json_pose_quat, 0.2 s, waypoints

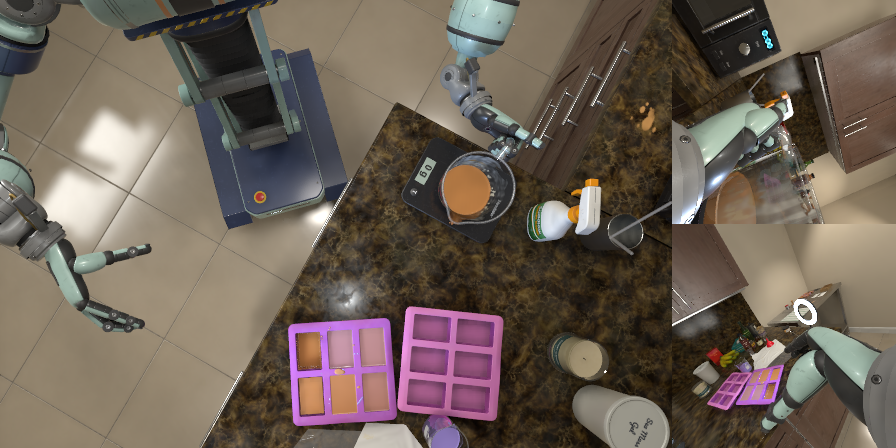R 547 -197 1198, 29 82 -49, 95 -31 4, 96, tips 15 -12 123, 21 106 124, 4 106 125, -13 107 122. L 507 466 1082, 85 -48 24, -49 -87 1, 0, tips 54 -100 78, 22 -41 58, 5 -43 52, -12 -42 48. Camera 608 105 1921, -10 3 -99, 27 96 1
{"right": {"position": [0.547, -0.197, 1.198], "rotation": [0.282, -0.695, -0.514, -0.417], "gripper": 0.096, "thumb": [0.015, -0.012, 0.123], "index": [0.021, 0.106, 0.124], "middle": [0.004, 0.106, 0.125], "ring": [-0.013, 0.107, 0.122]}, "left": {"position": [0.507, 0.466, 1.082], "rotation": [0.205, 0.598, -0.153, 0.760], "gripper": 0.000, "thumb": [0.054, -0.100, 0.078], "index": [0.022, -0.041, 0.058], "middle": [0.005, -0.043, 0.052], "ring": [-0.012, -0.042, 0.048]}}

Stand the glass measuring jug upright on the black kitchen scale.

{"right": {"position": [0.546, -0.198, 1.199], "rotation": [0.282, -0.694, -0.513, -0.418]}, "left": {"position": [0.506, 0.473, 1.075], "rotation": [0.207, 0.595, -0.147, 0.762], "index": [0.023, -0.043, 0.057], "middle": [0.005, -0.044, 0.052], "ring": [-0.012, -0.043, 0.046]}}
